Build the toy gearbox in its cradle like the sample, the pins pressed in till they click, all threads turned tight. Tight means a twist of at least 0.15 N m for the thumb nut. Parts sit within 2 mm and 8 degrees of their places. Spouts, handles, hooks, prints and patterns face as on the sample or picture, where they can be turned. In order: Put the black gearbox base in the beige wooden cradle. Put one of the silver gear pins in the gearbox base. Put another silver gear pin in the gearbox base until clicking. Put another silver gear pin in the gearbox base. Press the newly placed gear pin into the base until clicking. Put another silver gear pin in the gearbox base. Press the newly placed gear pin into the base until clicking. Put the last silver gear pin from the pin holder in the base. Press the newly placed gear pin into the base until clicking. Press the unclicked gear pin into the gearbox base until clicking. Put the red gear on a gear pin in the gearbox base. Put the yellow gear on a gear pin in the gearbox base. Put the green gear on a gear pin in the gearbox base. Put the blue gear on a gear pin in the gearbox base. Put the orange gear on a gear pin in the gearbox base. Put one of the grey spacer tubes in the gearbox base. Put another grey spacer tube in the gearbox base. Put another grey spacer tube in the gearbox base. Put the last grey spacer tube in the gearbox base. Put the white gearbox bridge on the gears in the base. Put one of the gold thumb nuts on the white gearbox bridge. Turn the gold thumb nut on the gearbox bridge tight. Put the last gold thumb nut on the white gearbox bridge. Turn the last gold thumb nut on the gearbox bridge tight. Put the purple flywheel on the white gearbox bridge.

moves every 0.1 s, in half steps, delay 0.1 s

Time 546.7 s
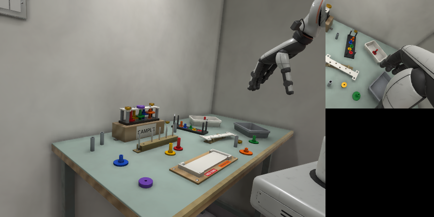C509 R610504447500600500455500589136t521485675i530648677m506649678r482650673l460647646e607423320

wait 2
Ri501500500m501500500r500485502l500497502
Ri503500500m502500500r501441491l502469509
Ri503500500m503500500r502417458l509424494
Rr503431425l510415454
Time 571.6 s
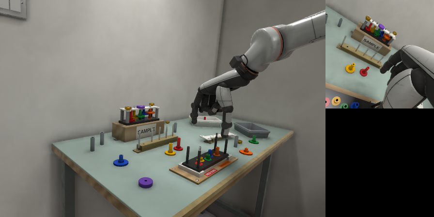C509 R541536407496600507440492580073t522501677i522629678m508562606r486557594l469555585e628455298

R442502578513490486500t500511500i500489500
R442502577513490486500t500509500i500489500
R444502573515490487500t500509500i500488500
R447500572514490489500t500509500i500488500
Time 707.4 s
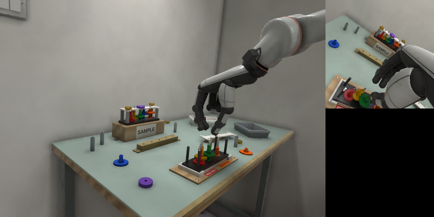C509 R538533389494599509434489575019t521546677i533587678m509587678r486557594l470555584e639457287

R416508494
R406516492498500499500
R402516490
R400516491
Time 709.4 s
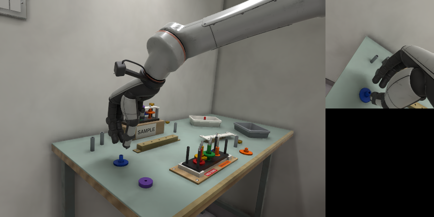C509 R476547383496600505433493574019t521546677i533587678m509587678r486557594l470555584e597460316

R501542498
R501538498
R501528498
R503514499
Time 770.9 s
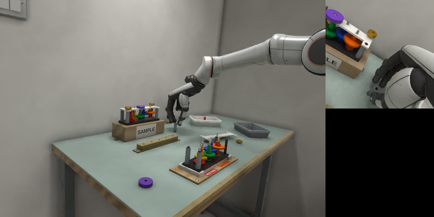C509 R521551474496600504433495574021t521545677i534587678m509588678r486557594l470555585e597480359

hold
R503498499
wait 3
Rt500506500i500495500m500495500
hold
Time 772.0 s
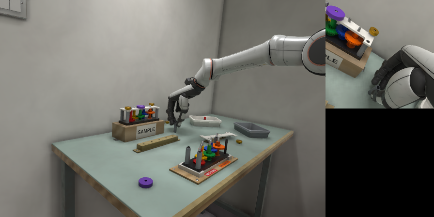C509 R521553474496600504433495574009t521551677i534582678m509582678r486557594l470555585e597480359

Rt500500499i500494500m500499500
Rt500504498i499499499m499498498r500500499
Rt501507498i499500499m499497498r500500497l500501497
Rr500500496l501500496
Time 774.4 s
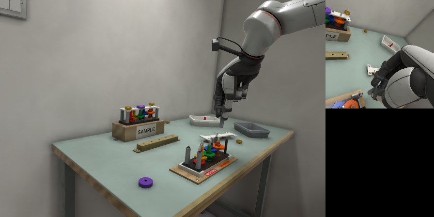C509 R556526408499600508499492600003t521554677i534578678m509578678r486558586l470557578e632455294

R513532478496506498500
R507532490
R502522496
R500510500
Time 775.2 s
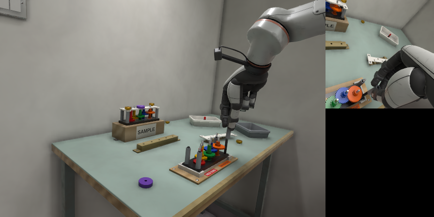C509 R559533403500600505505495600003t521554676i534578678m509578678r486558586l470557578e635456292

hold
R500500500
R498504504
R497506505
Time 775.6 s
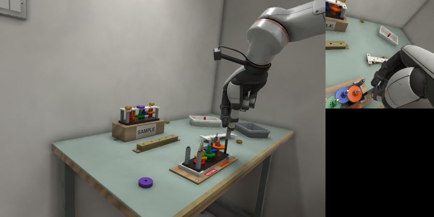C509 R559533403500600505506495600003t521554676i534578678m509578678r486558586l470557578e634456293

R500506504
R504506502
R504506502
R502508501
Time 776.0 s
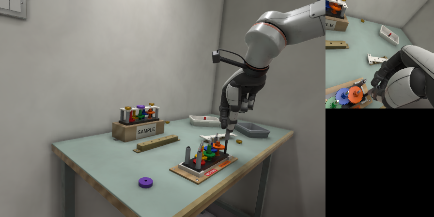C509 R558535403500600505506495600003t521554676i534578678m509578678r486558586l470557578e634455293

R501508498
R501510498
R502508501
R502510501
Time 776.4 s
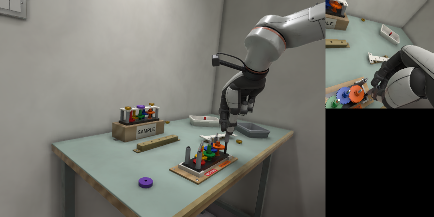C509 R558537403500600505506495600003t521554676i534578678m509578678r486558586l470557578e633455294

R501510498
R501510498
R503510499
R502510501
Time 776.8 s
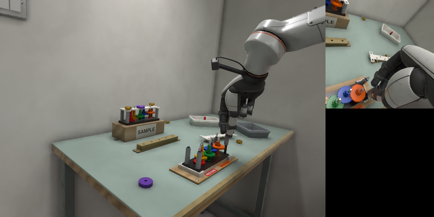C509 R558539403500600505506495600003t521554676i534578678m509578678r486558586l470557578e633455294

R500510500
R500510500
R503510499
R503510499
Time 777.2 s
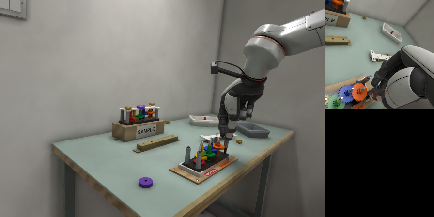C509 R558541403500600505506495600003t521554677i534578678m509578678r486558586l470557578e632455295

R502510501
R502510501
R502510501
R502496501
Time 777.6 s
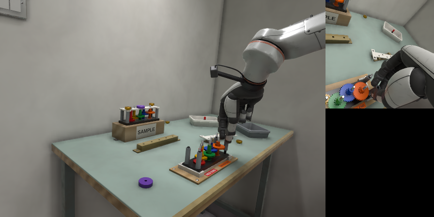C509 R558544403500600505506495600003t521554677i534578678m509578678r486558586l470557578e632455295

hold
hold
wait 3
R503500499
R503504499
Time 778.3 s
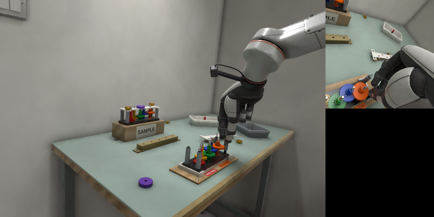C509 R558543403500600505506495600003t521553677i534578678m509578678r486558586l470557578e632455295

R500508500
R500512500
R501512498
R501510498
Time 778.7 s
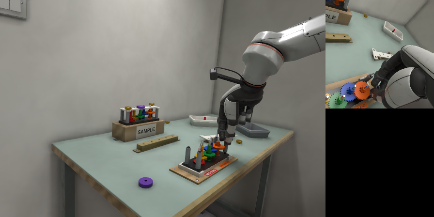C509 R558545403500600505506495600003t521554677i534578678m509578678r486558586l470557578e632455295

R501506498
hold
R502500501
hold
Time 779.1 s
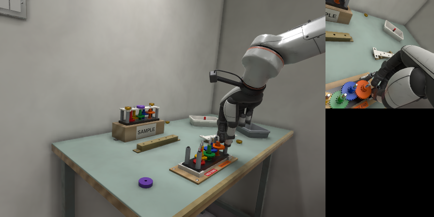C509 R558546403500600505506495600003t521554676i534578678m509578678r486558586l470557578e632455296

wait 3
R502500501
hold
hold
Rt500504499m500498499
Rt500501500i500499500m500499500
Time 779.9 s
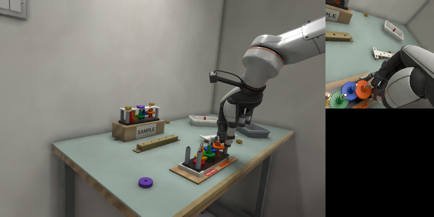C509 R558547403500600505506495600003t521554677i534578678m509578678r486558586l470557578e631455296

Rt500499500i500501500m500501500
Rt500499500
Rt500498500i500503500m500502500
Rt500498500i500503500m500503500
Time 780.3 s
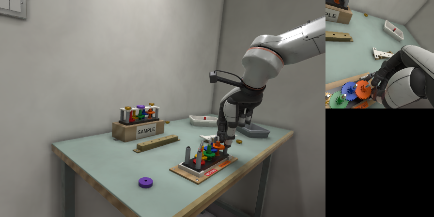C509 R558547403500600505506495600006t521552677i534579678m509579678r486558586l470557578e631455296

Rt500495500i500506500m500506500r500500501l500500501
Ri500506500m500506500r500500503l500500502
Rt501497500r500498504l501498504
Rr500498504l501498504
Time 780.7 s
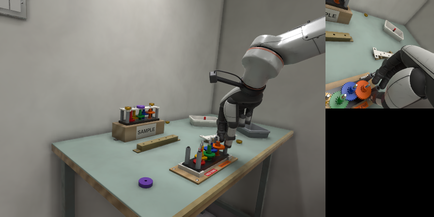C509 R558547403500600505506495600017t520547677i534585678m509585678r486558588l469557580e631455296

R501498498r500500503l501500502
R501482498r500500503l500500502
R502464501r500501502l500501502
R502450505500498500500r500500502
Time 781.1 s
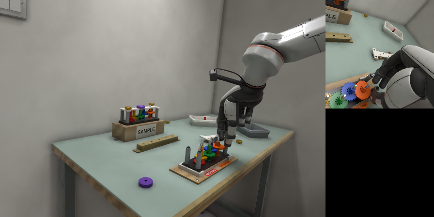C509 R558544403500600506506494600018t521547677i534586678m509586678r486557593l469555583e632455295

R504450515500494500500l501500501
R509466536498488499500
R515488561498480499500
R518508582500472500500
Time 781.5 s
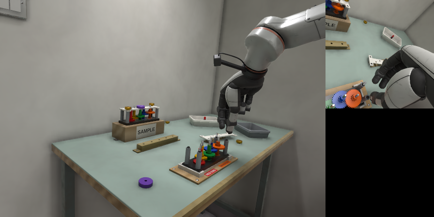C509 R559536409500600505499495600018t521547677i534586678m509586678r486557594l470555585e632455295

R522514600501468503500
R525516604501468503500
R524514601502468501500
R523514598504468502500
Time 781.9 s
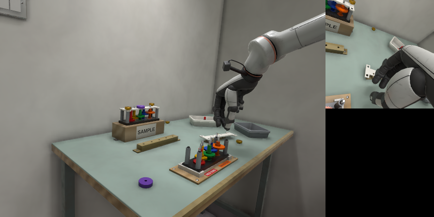C509 R563539430500600503475497597018t521547677i534586678m509586678r486557594l470555585e624455305

R525514599504468502500
R522512591503472504500
R519510576503476504500
R515512556504482502500
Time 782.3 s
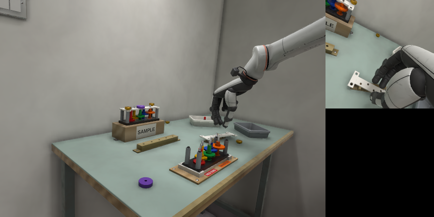C509 R567542450499600502453497588018t521547677i534586678m509586678r486557594l470555585e619457323

R509514531502490501500
R505510513
hold
hold
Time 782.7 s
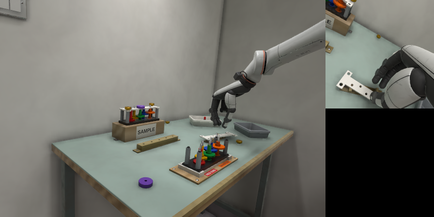C509 R569545457499600502447497585018t521547677i534586678m509586678r486557594l470555585e618460332

R501500498502500501500
hold
R501498498
Rt500494500i500506501m500506500
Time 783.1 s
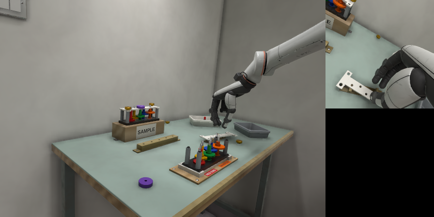C509 R569545457498600503447496585018t521547677i534586678m509586678r486557594l470555585e618460331

Rt500492500i500508501m500508500
Ri500507500
hold
hold
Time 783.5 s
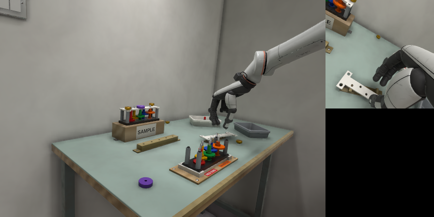C509 R569545457498600503447496585033t521539677i534594678m509594678r486557594l470555585e618460331

hold
R501508498
R500524500
R498538499
R498544499
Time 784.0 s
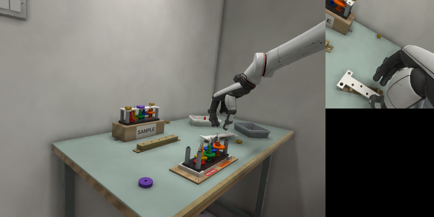C509 R569548457498600503447496585034t521539677i534594678m509594678r486557594l470555585e618460332

R501542498
R503532499
R504520497
hold
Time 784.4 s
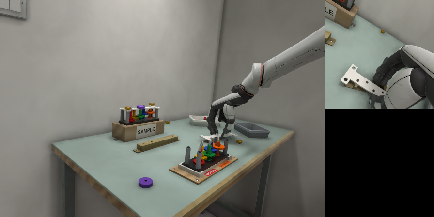C509 R568557457498600503447497585034t521539677i534594678m509594678r486557594l470555585e617461334

R501498498
hold
hold
hold
hold
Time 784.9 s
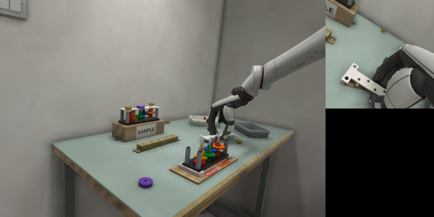C509 R568558457498600503447496585034t521539677i534594678m509594678r486557594l470555585e617461335

R501496498
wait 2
R502498496t500502500m500498500
Rt500506500i500495500m500494500
Rt500506500
